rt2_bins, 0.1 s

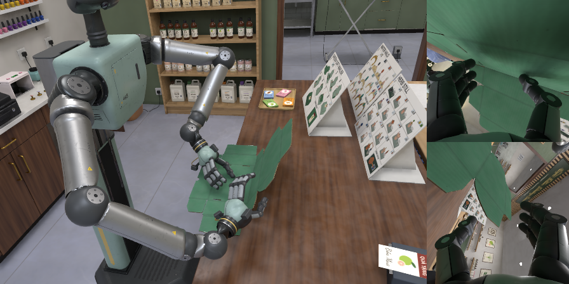R 596 -193 133, 37 92 11, -56 12 82, 79, tips 0 -49 145, 23 48 147, 0 48 147, -23 48 147. L 459 -27 34, 68 -42 -59, 29 90 -31, 79, tips 0 49 145, 23 -48 147, 0 -48 147, -23 -48 147. Base. Camera 707 -989 819, -24 82 -53, 97 23 -8

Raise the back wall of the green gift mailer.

0 125 127 128 127 137 126 116 128 128 128 128 125 128 128 125 128 128 125 128 130 132 132 132 134 128 71 128 128 128 128 128 128 128 128 128 128 128 128 128 128 128
